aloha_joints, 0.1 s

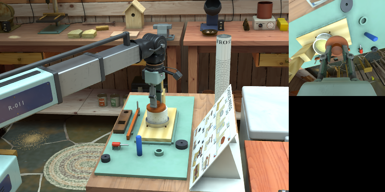R joints 35 91 147 147 0 -92 -107, 669 -428 859, -1 0 -100, -95 30 1, 32. Torso joints 581. Base. Camera -651 -623 1487, 90 16 -41, 16 -99 -5
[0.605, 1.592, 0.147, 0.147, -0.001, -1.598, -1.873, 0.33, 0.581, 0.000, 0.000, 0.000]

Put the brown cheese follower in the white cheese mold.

[0.566, 1.586, 0.167, 0.167, 0.002, -1.591, -2.088, 0.00, 0.581, 0.000, 0.000, 0.000]
